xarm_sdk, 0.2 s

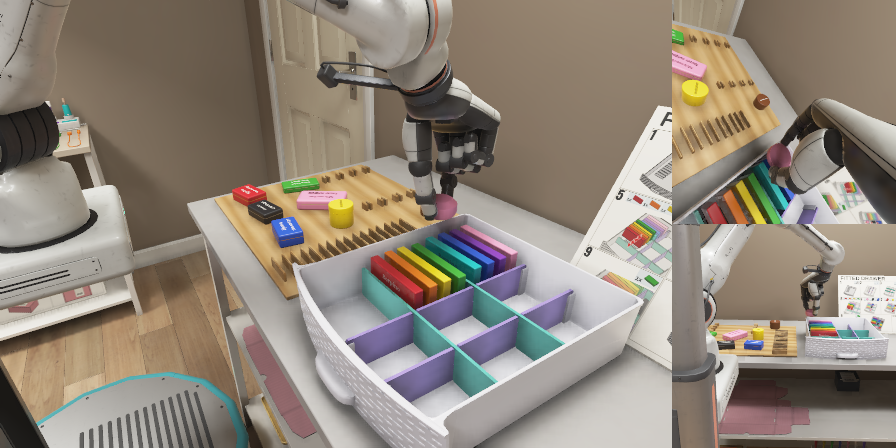R 625 -370 138, 5 -6 -100, 89 45 2, 27, tips 21 33 177, 21 98 178, 9 64 89, -14 60 80, -31 59 73. Base. Camera 214 -832 406, 40 80 -45, 88 -47 -5
arm.set_servo_cartesian([624.7, -370.2, 137.8, 178.9, 4.5, 116.8])
arm.set_gripper_position(165)
arm.move_thumb(21.4, 33.1, 176.5)
arm.move_index(21.3, 98.3, 178.0)
arm.move_middle(9.0, 63.6, 88.6)
arm.move_ring(-14.1, 60.1, 80.0)
arm.move_little(-30.9, 59.0, 72.6)
base.move(0.0, 0.0, 0.0)

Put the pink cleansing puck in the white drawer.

arm.set_servo_cartesian([582.9, -404.2, 136.7, 179.4, 4.1, 116.9])
arm.set_gripper_position(73)
arm.move_thumb(22.1, 47.2, 173.6)
arm.move_index(23.1, 83.6, 174.9)
arm.move_middle(9.0, 63.4, 88.5)
arm.move_ring(-15.0, 61.5, 79.3)
arm.move_little(-30.0, 58.4, 72.5)
